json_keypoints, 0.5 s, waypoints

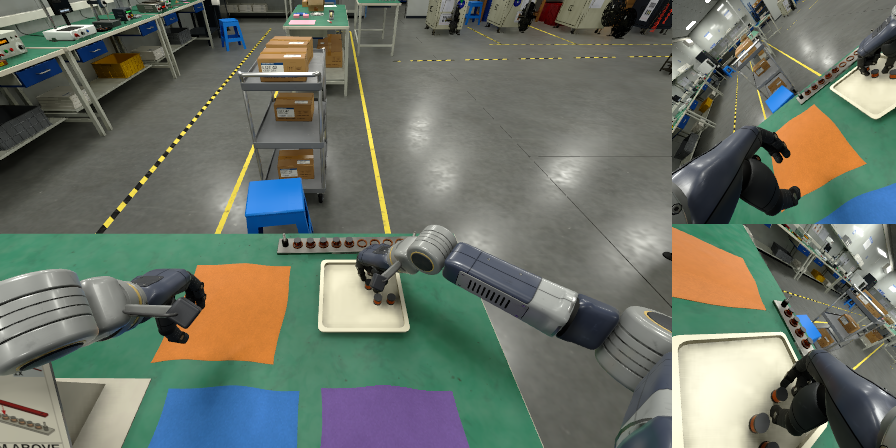R 536 -82 23, 0 1 -100, 77 64 0, 15, tips 15 26 124, 15 68 125, 6 43 74, -10 40 66, -22 39 60. L 357 241 173, 0 0 -100, -100 0 0, 42, tips 15 -18 125, 23 -75 125, 6 -75 125, -10 -40 66, -21 -39 60. Base. Head 0 43. Camera 116 1 611, 73 0 -68, 0 -100 0
{"right": {"points": [536.5, -82.6, 142.5, 523.0, -93.1, 22.5, 549.9, -70.6, 22.6], "thumb": [14.7, 25.6, 124.2], "index": [14.7, 68.1, 125.4], "middle": [5.9, 43.2, 73.8], "ring": [-9.6, 40.5, 65.8], "little": [-21.6, 38.7, 59.8]}, "left": {"points": [357.2, 241.1, 292.7, 326.6, 240.9, 172.6, 388.3, 241.2, 172.7], "thumb": [15.4, -18.3, 124.6], "index": [23.5, -75.0, 125.4], "middle": [6.3, -75.1, 125.3], "ring": [-9.8, -40.0, 65.9], "little": [-21.4, -38.8, 59.8]}, "base": [0.0, 0.0, 0.000], "head": [0.000, 0.749]}

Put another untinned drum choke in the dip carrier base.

{"right": {"points": [536.6, -82.4, 143.6, 525.8, -90.3, 23.7, 546.3, -73.3, 23.6], "thumb": [14.8, 31.8, 124.3], "index": [15.3, 60.7, 125.5], "middle": [5.7, 43.5, 74.2], "ring": [-9.7, 39.6, 65.3], "little": [-21.5, 38.7, 59.8]}, "left": {"points": [356.9, 241.5, 292.6, 326.3, 241.4, 172.5, 387.9, 241.7, 172.6], "thumb": [15.3, -18.4, 124.6], "index": [23.5, -74.9, 125.4], "middle": [6.3, -74.7, 125.3], "ring": [-9.9, -39.9, 65.8], "little": [-20.8, -39.8, 59.2]}, "base": [-0.3, -0.1, 0.000], "head": [0.002, 0.750]}
